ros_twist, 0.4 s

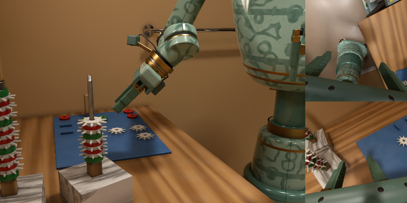R 312 -431 179, 22 -67 -71, -95 -31 0, 49. L 349 4 282, 0 0 -100, -1 -100 0, 110. Base. Camera 977 -145 393, -92 -28 -28, -29 96 1

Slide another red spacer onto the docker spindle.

right_twist: {linear: {x: -0.221, y: -0.068, z: -0.057}, angular: {x: -0.01, y: 0.00, z: -0.67}}
right_gripper: {position: 0.049}
left_twist: {linear: {x: 0.000, y: 0.000, z: 0.000}, angular: {x: 0.00, y: 0.00, z: 0.00}}
left_gripper: {position: 0.110}
cmd_vel: {linear: {x: 0.000, y: 0.000}, angular: {z: 0.000}}
